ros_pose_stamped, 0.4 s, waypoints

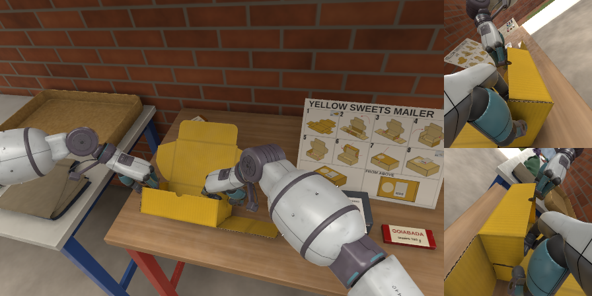R 714 -137 110, 17 2 -99, 6 100 3, 9, tips 25 38 133, 26 79 135, 9 55 84. L 690 106 121, 5 -15 -99, -10 98 -15, 4, tips 23 -41 152, 24 -74 153, 9 -56 77. Base. Camera 239 -357 835, 66 28 -69, 28 -95 -12
right_pose: {position: {x: 0.7136, y: -0.1366, z: 0.1103}, orientation: {x: 0.031, y: 0.996, z: 0.012, w: 0.085}}
right_gripper: {position: 0.0089}
right_thumb: {thumb_x: 0.0249, thumb_y: 0.0378, thumb_z: 0.1331}
right_index: {index_x: 0.0263, index_y: 0.0791, index_z: 0.1351}
right_middle: {middle_x: 0.0087, middle_y: 0.0551, middle_z: 0.0840}
left_pose: {position: {x: 0.6904, y: 0.1057, z: 0.1212}, orientation: {x: -0.052, y: 0.996, z: -0.075, w: 0.020}}
left_gripper: {position: 0.0039}
left_thumb: {thumb_x: 0.0227, thumb_y: -0.0410, thumb_z: 0.1518}
left_index: {index_x: 0.0240, index_y: -0.0741, index_z: 0.1533}
left_middle: {middle_x: 0.0091, middle_y: -0.0564, middle_z: 0.0772}
base: {forward: 0.0000, left: 0.0000, turn_left: 0.000}

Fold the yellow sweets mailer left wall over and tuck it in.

right_pose: {position: {x: 0.7212, y: -0.1811, z: 0.1089}, orientation: {x: 0.163, y: 0.983, z: 0.062, w: 0.052}}
right_gripper: {position: 0.0264}
right_thumb: {thumb_x: 0.0247, thumb_y: 0.0257, thumb_z: 0.1347}
right_index: {index_x: 0.0249, index_y: 0.0908, index_z: 0.1352}
right_middle: {middle_x: 0.0088, middle_y: 0.0547, middle_z: 0.0921}
left_pose: {position: {x: 0.6900, y: 0.0806, z: 0.1226}, orientation: {x: -0.195, y: 0.979, z: -0.043, w: 0.029}}
left_gripper: {position: 0.0049}
left_thumb: {thumb_x: 0.0228, thumb_y: -0.0411, thumb_z: 0.1518}
left_index: {index_x: 0.0240, index_y: -0.0743, index_z: 0.1534}
left_middle: {middle_x: 0.0091, middle_y: -0.0571, middle_z: 0.0767}
base: {forward: 0.0001, left: 0.0000, turn_left: 0.000}
